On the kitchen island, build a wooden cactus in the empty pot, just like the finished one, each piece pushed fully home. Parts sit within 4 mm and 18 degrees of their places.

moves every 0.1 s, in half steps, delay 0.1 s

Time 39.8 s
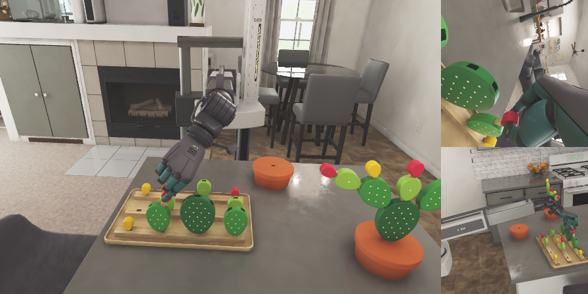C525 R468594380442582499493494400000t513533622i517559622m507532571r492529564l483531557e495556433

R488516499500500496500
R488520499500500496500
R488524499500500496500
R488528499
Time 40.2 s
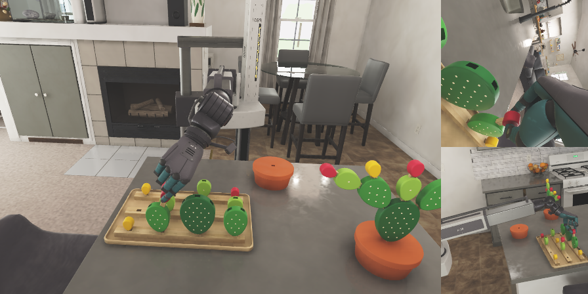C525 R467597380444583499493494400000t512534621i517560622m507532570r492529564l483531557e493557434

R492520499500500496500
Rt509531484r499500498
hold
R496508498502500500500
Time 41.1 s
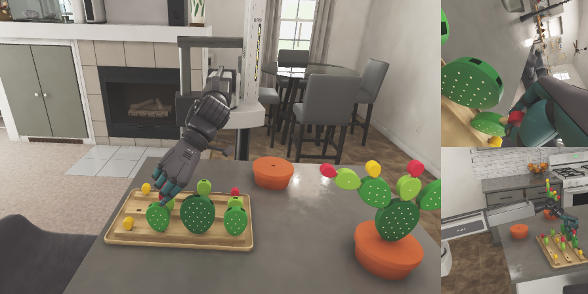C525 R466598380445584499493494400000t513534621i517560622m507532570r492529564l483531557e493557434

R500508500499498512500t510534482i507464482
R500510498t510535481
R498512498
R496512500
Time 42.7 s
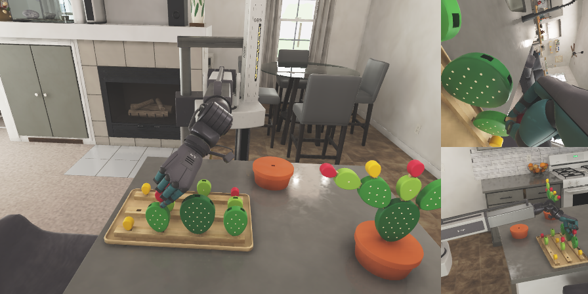C525 R466600380441581498494494400000t514539620i517555621m507532570r492529564l483531557e494561434

R498496498
hold
R498498500
hold
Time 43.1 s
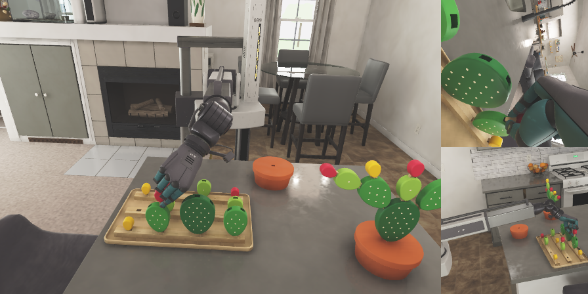C525 R466600380441581499494494400000t514539620i517555621m507532570r492529564l483531557e494560434

hold
R498484500t505530483i506468483
R498468500t504527486i505472486
R500458500t504524488i505474488
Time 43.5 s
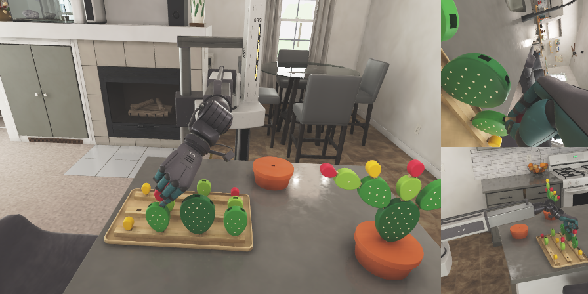C525 R466597380441581499494494400000t514539620i517555621m507532570r492529564l483531557e494557434

R502458504500500498500t504522489i504476489
R502466522499502488500t504521490i504478490
R500476540498502476500t504521491i504479491
R499486552497502468500t503520491i503480491
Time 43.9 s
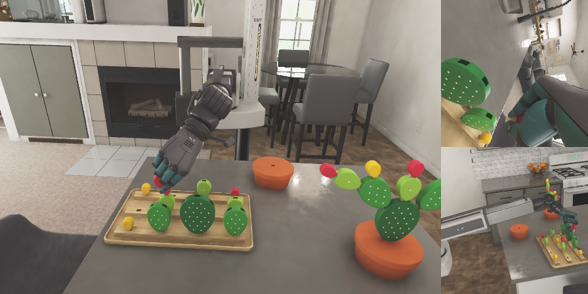C525 R467589384446584498493494400000t514538620i517555621m507532570r492529564l483531557e492549439

R499496558499502464500i503481492
R498498562499504464500t503520491
R500498560499504464500t504519492i501482493
R500500560500504462500t506518492
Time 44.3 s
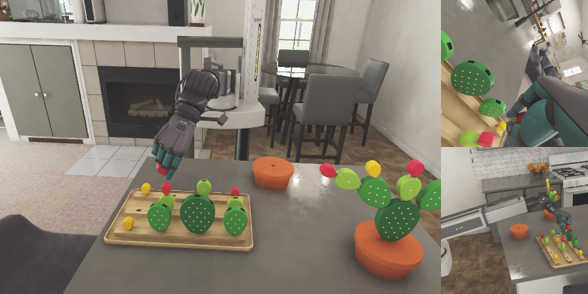C525 R468588398473596498489495401000t511539620i519554621m507532570r492529564l483531557e483545452

R498500562498504462500
R498500562498502462500i503485494
R500502560499502464500
R500508560499502464500t508521491i502486494
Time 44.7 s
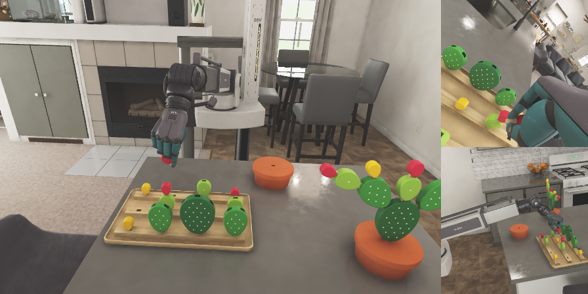C525 R468588412501600496486497401000t511537621i519553620m507532570r492529564l483531557e473545466

R498516560500504462500
R498530560500504462500
R498546560500502462500
R498562560499502464500
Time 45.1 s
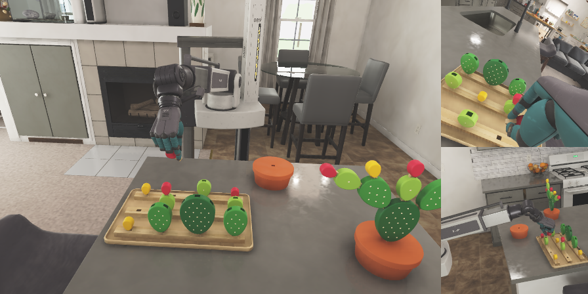C525 R469593424525597495483500401000t511537621i517553620m507532570r492529564l483531557e463552480

R498574560499502464500
R501578556499502466500t509521491i502487495
R501576550499502468500
R501564534500502478500
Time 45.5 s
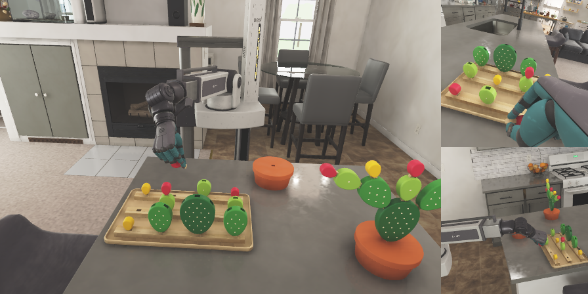C525 R470609437550586493482503402000t512537621i517553620m507532570r492529564l483531557e456570493

R499548516501502490500
R500528504
hold
hold
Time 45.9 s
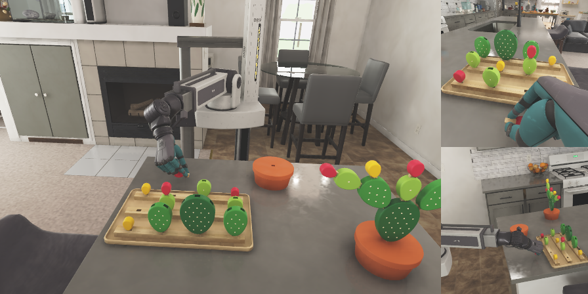C525 R470617440556582493481504402000t513536621i517553620m507532570r492529564l483531557e455576495

hold
R498506498504500500500
R498512496508500499500t507522490i502488496
R500514496508500499500
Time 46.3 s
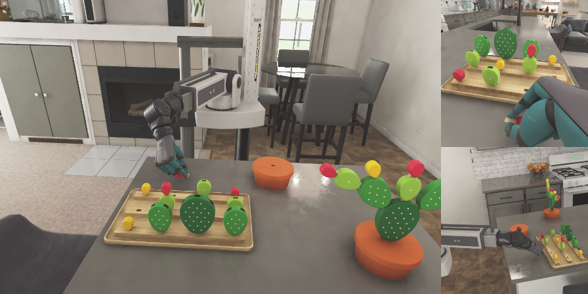C525 R470618440556582494481506402000t513536621i517553620m507532570r492529564l483531557e454576494

R500514498508500499500
R500514498510500499500t507523489
R500514498510500501500
R500508498506500501500
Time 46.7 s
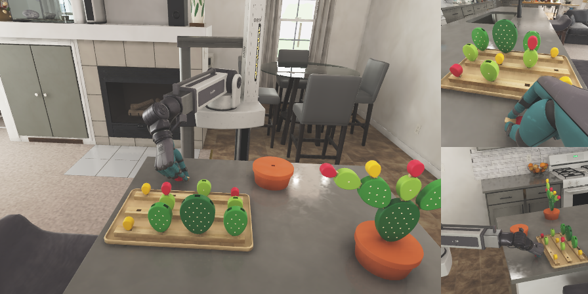C525 R470621440557582501481514403000t513537621i517554620m507532570r492529564l483531557e454577491

R500504498
hold
hold
hold
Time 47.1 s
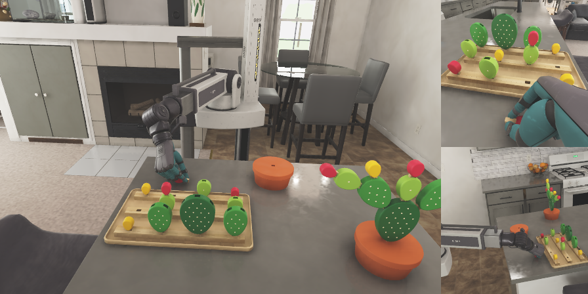C525 R470622440557582501481515403000t514537621i517554621m507532570r492529564l483531557e454578491

hold
hold
R500502498
R500504498
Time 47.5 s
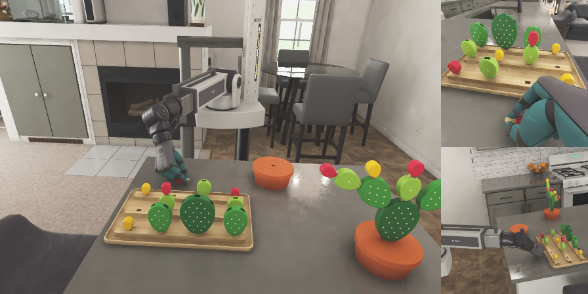C525 R470622440557582501481515403000t514537621i517554621m507532570r492529564l483531557e454578491

R500506498
hold
R500504500
R500506500
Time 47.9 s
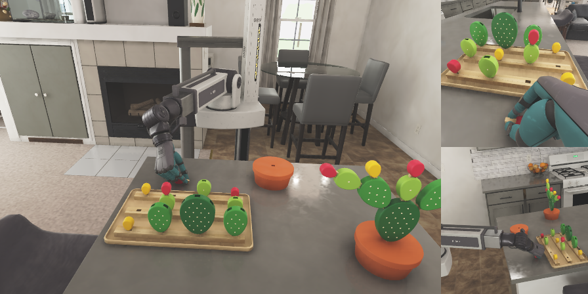C525 R470623440557582501481515403000t514537621i517554621m507532570r492529564l483531557e454578491

hold
R500504498
R500504498
R500504498
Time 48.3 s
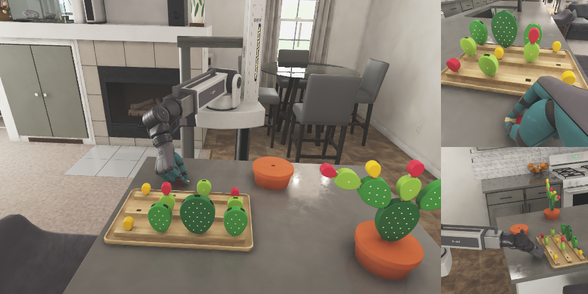C525 R470624440557582501481515403000t514537621i517554621m507532570r492529564l483531557e454579491

R500500498
hold
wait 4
Rt506517493i502490497r500500499l501500500
Rt502506498i501497499l501500500
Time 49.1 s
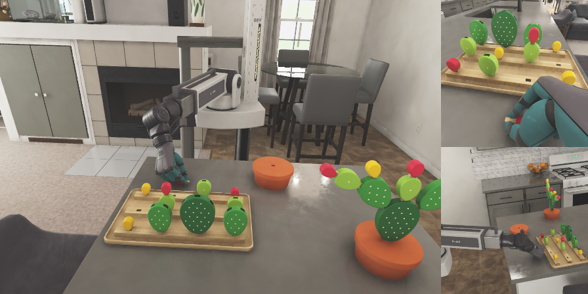C525 R470624440557582501481515403000t514537621i517554621m507532570r492529564l483531557e454579491

Rt500499500i499500500r499500500l500500501
Ri499500500r499500500l500500501
Ri500501500r500500499
Rt500500499i500501500r500500499l501500500
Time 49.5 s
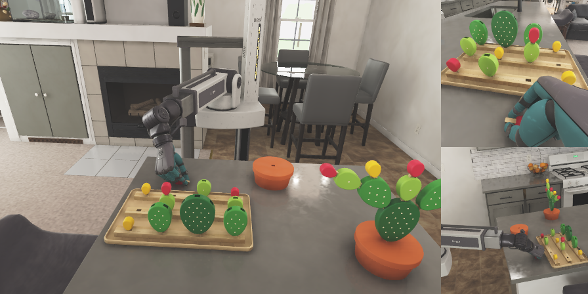C525 R470624440557582501481515403000t514535622i517555621m507532570r492529565l482531557e454579491

Rt500498500i499503501
Rt501493500i499508502m500501505r500500503l500500503
Rt501490501i498511502m500502509r500501507l500500506
Rt501489500i499513501m500502509r500501505l500501510
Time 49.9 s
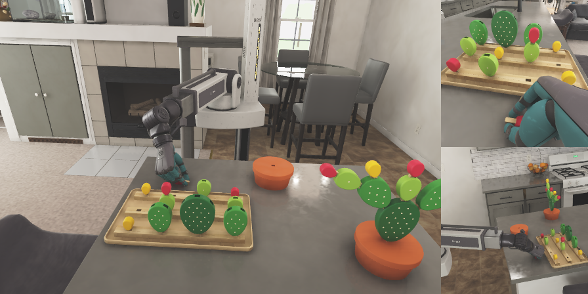C525 R470624440557582501481515403001t514531621i516560622m507533573r492529567l482531558e454579491

Ri499514501m500502508r500500503l500501506
Rt501497500i499514500m499502507r500501503
Rt500500501i498513500m499502506r499501503l500501502
Ri498512500r499501503l500501502
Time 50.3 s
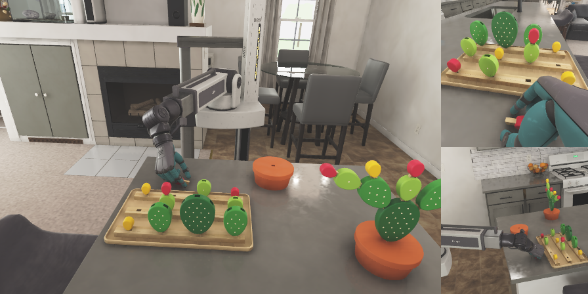C525 R470623441557582501481515403015t515522622i516568623m506536584r492530573l482531565e454579491

Rt500501500i498511500r499501503l500501502
Ri498511500m500500501r500501503l500501502
R500504498i498511500
Rl500500502
Rr500500501l501500503
R500502496
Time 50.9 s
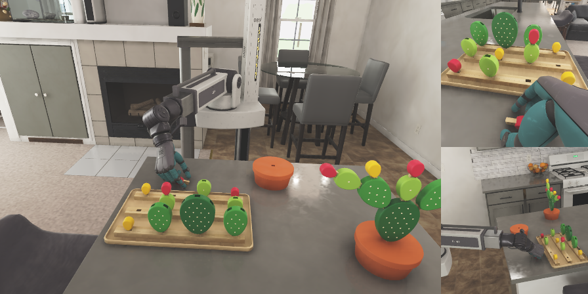C525 R470623441557582501481514403017t515523622i515573622m506537587r491531578l482532570e454579491

Ri498508500
R500502498
R500500498i498504500
R500498498i498503500
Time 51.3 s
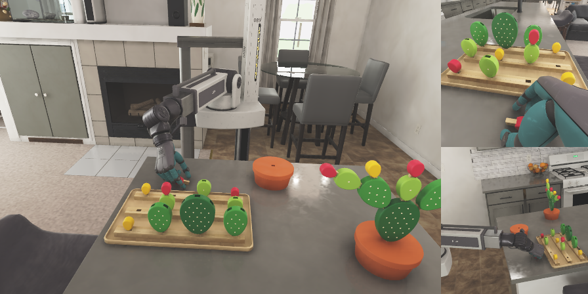C525 R471623440557582501481515403019t515523622i514578623m506537587r491532579l482532570e454578491

R496494498500498498500i499500500
R478488500491494491500i500496500
R457486504481488484500i501494500
R445488505478486480500i501494500
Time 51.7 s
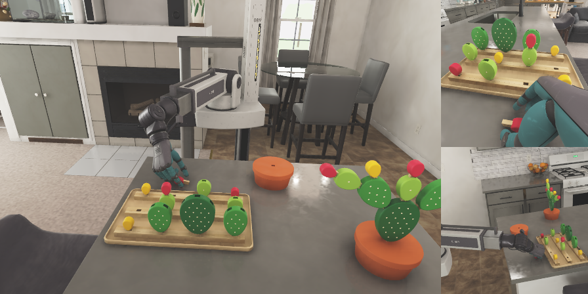C525 R466620441562579498486509401018t515523622i514575623m506536587r491532579l482532570e447579492

R447492503480488480500
R468496501487492487500
R490500501
hold
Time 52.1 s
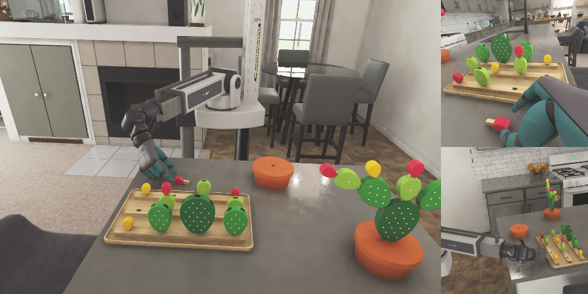C525 R459619441569572495493500400016t515523622i515572623m506536587r491532579l482532570e437583493

hold
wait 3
R502502496
hold
hold
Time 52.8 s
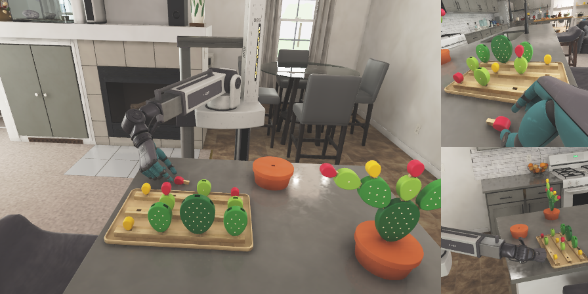C525 R459619441569572495493500400016t515523622i515572623m506536587r491532579l482532570e437583493

R500500500
hold
R504502500500502498500
R508508501500504496500
R512514501500504496500
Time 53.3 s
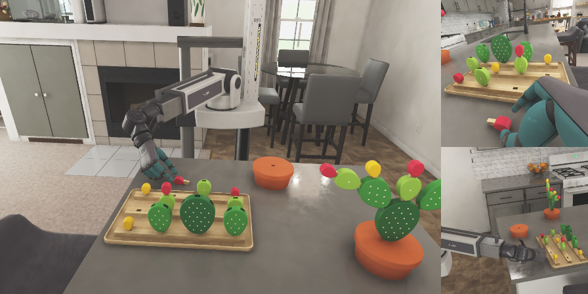C525 R460620442571571494491500400016t515523622i515572623m506536587r491532579l482532570e438584494

R512514499
R512512499t500502500i500498500
R510512497t500504500i500497500
R508508497t500504500i500497500
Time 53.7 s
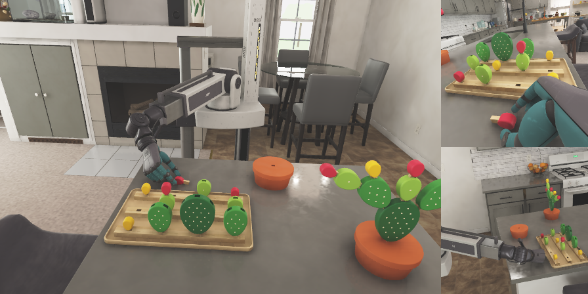C525 R463623442571570493490500400012t515526622i515569623m506536587r491532579l482532570e440587495

Rt500504500i500497500
Rt500504500i500497500
Rt500504500i501496500
Rt500504500i501495499
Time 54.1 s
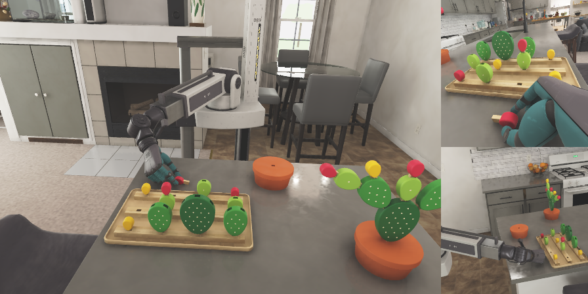C525 R463623442571570493490500400006t515530622i515566623m506536587r491532579l482532570e440587495

Rt500504500i501495499
Rt500504500i500499500
Rt500502499i499503500
Rt500506498i500497500m500499498r500499497l500500499
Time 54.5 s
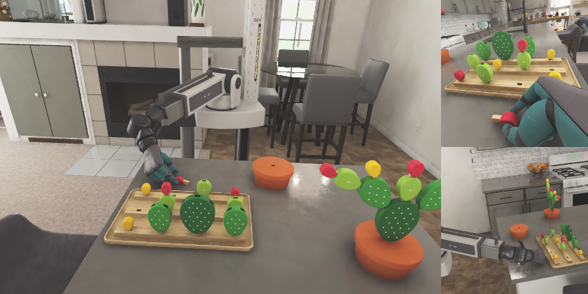C525 R463623442571570493490500400002t515533622i515565623m506536587r491532579l482532570e440587495

Rt501510496i501491498m501498496r500499496l501499496
Rt501511496i502489498m501498496r500499496
Rt501513496i502487497m500498496r500499496l502499496
Rm500498496r500499496l502500496
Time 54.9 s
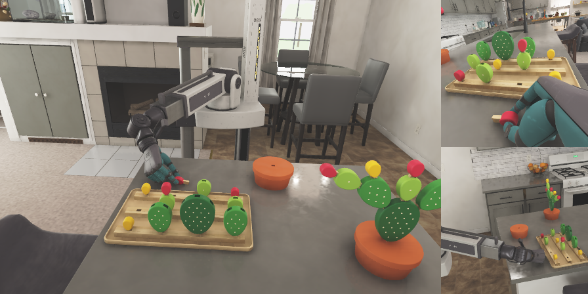C525 R463623442571570493490500400000t515535621i516563622m507534582r492530574l483531565e440587495

Rm500499496r500499496l501500496
Rt502513496m500499496r500499496l501499496
R500490498m500499496r500499496l500499496
R500472500m500499496r500499496
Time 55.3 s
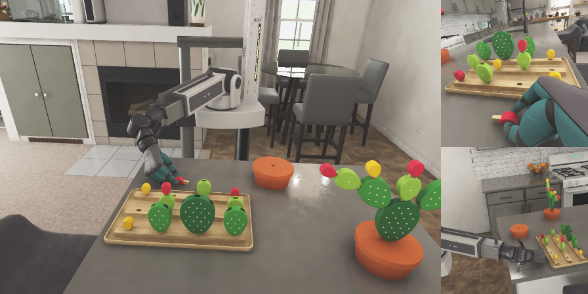C525 R463621442571570493490500400000t515536622i516563622m507532577r492529570l483530560e440586494

R504452496500500502500m500499496r500499496l500500498
R509438491501500506500m500499496r500500496l500501498
R520438482503500514500
R533452469502500526500m500500497r500500497
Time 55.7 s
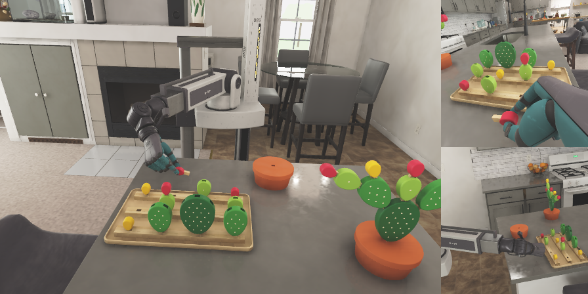C525 R465610440567574494490501400000t515536622i516563622m507531573r492529566l483531557e443575493

R542462460501500532500
R544468458503498534500m500501498r500500497
R544470458503498536500
R546472458503500536500
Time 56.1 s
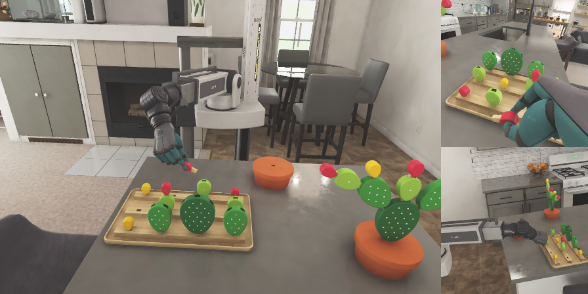C525 R475602430542591496491500400000t515536622i516563622m507532570r492528564l483531557e458562485

R546476458503500534500
R544480458503498534500
R544482458501498534500
R546484460501498536500
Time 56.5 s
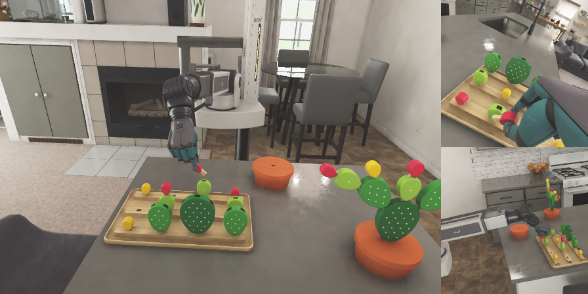C525 R484598421517599498492500400000t515536622i516563622m507533570r492528564l483531557e475554476

R546486460503500536500
R546486458503500534500
R546488458503498534500
R544488458503498536500
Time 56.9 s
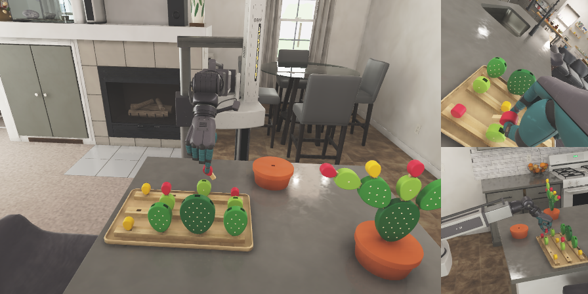C525 R492595414493600500493500400000t515536622i516563622m507533570r492528564l483531557e494550466

R544488460503498536500
R544488460503498534500
R544488458503500534500
R544488458503500536500
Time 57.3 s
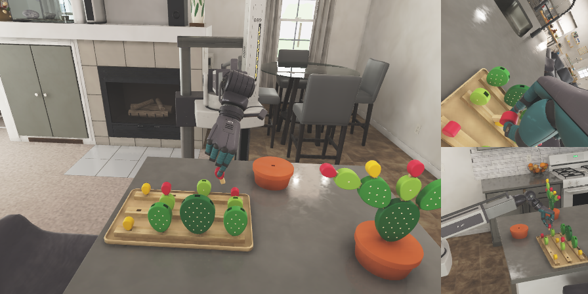C525 R501592405467594502494500400000t515536622i516563622m507533570r492528564l483531557e512548457

R542490460501498534500
R540496463501498532500
R531508473502498524500
R518524484501498514500
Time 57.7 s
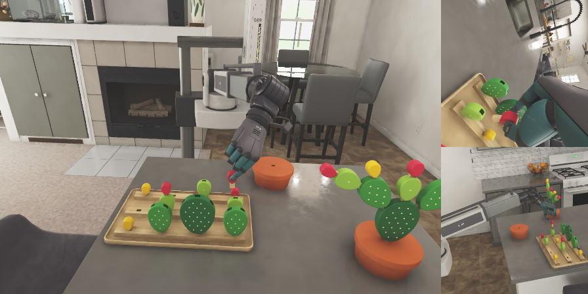C525 R509591398446584503495500400000t515536622i516563622m507533570r492528564l483531557e528551448

R505526492
R500514498500500502500
R498504500
hold
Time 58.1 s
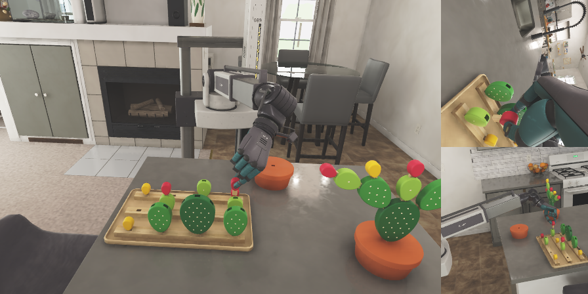C525 R510595397443582503496500400000t515536622i516563622m507533570r492528564l483531557e530554448

hold
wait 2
R496498500
hold
R498500500
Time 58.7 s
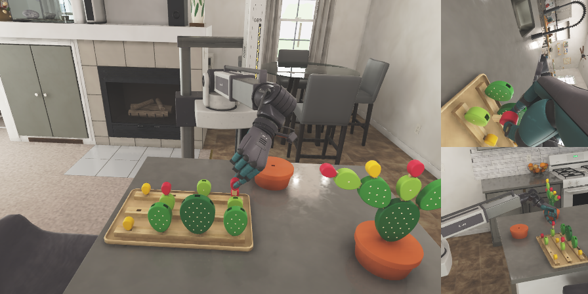C525 R509595397444583503496500400000t515536622i516563622m507533570r492528564l483531557e529554448

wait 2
R502504502498498498500
R505508507494498495500
R503510506
R500510502498498498500
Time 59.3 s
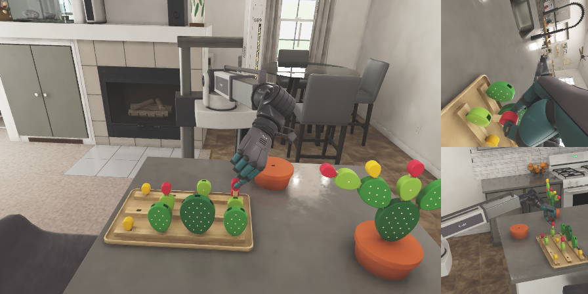C525 R510596398445584500496498400000t515536622i516563622m507533570r492528564l483531557e529556450

R498510498
R498508498
R498506500
R498506500
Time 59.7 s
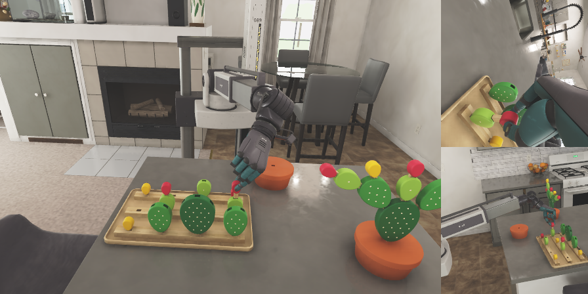C525 R510598398446584499497498400000t515536622i516563622m507533570r492528564l483531557e529557450

Rt503513495
hold
hold
Rt503521491i503478494m500500501r500501499l501500502
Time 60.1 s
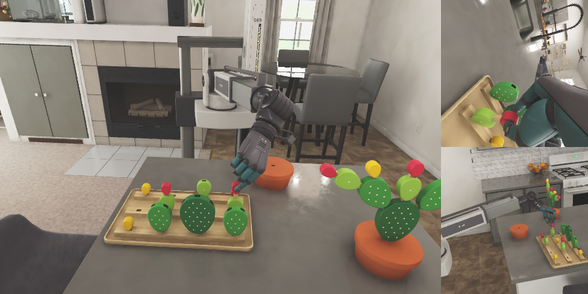C525 R510598398446584499497497400000t516536622i516564622m507533570r492528564l483531557e529557450

R496504500498502500500t505531483i506468487
R496506500i506467487l501500501
R498510498t505533482i506466486
R498514498m500500499
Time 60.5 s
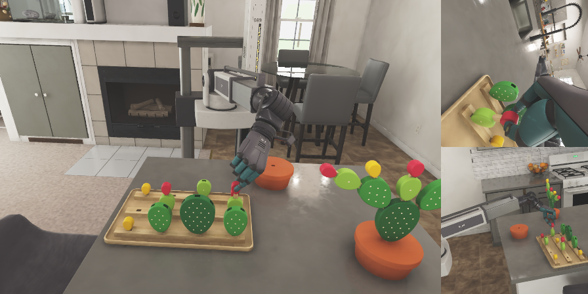C525 R510599398446584499496496400000t515537621i516563622m507532571r492529565l483531557e529558451

R498516498t506532483
R498520498
R498518498
R498518500
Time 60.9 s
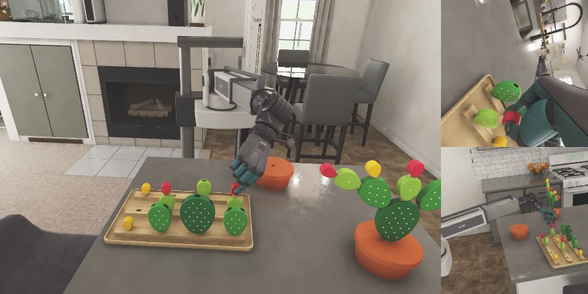C525 R510601398446584499496496400000t513537621i517563622m507533570r492529565l483531557e529560451

R498516500t509532482
R498512500
hold
R498504498
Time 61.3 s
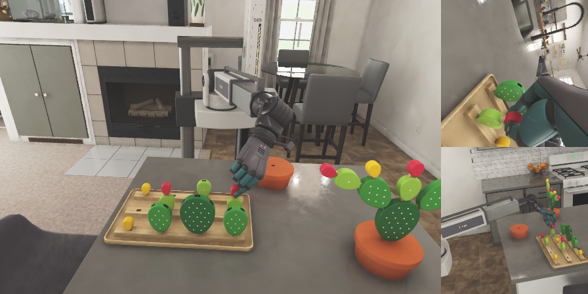C525 R510603398446584499496496400000t515537621i517563622m507533570r492529565l483531557e529562451

R498500498
R498498498
hold
R498500500
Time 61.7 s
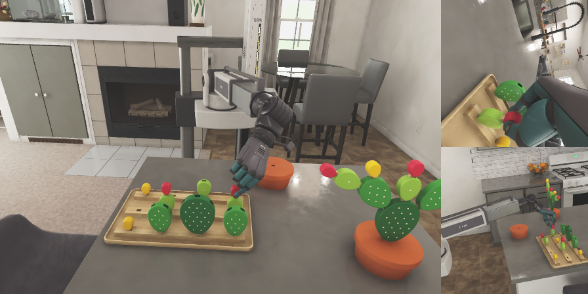C525 R510603398446584499496497400000t517536622i517563622m507533570r492529565l483531557e529561451

hold
Rt505535480i506465484
Rt506536479i507463483
R500502498500500502500t506537478
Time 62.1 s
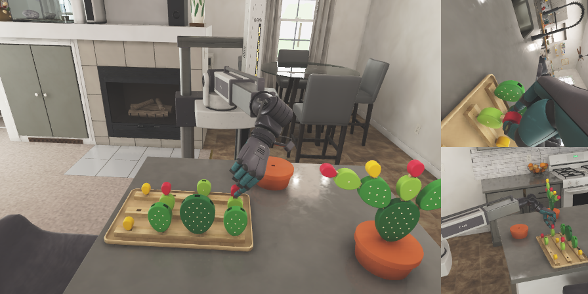C525 R510603398446584499496497400000t517536622i516562622m507533570r492529565l483531557e529561451

R500506498
R500510500
R498512500
R498512498
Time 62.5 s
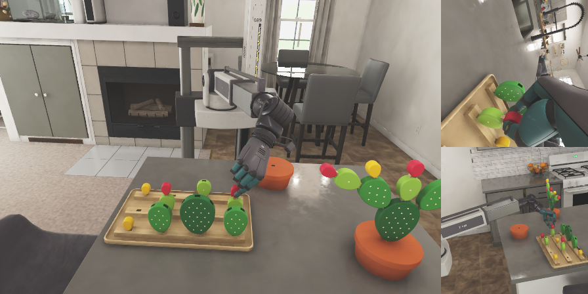C525 R510603398445583499496496400000t517536622i516562622m507533570r492529565l483531557e529562451

R498514498
hold
R496514498
R496516498
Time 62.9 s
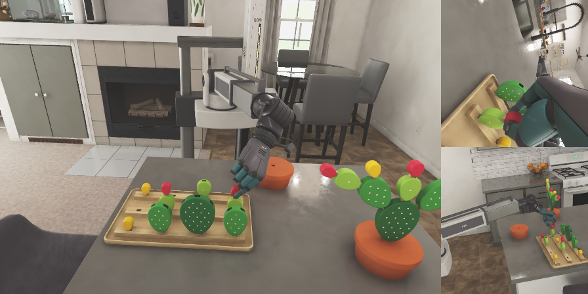C525 R510603398445583499497496400000t516537621i516563622m507533570r492529565l483531557e530562451

hold
Rt505536479i507462482
hold
hold
